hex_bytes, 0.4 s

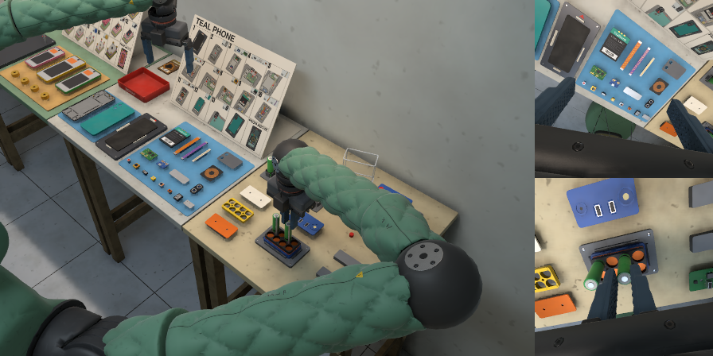R 54 987 833, 0 100 0, 74 0 -68, 17. L -262 786 1217, 0 100 0, 93 0 -37, 110. Camera 1882, 0 71 70, 100 0 0

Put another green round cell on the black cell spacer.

7FE801810800800800B64800800800800800800000
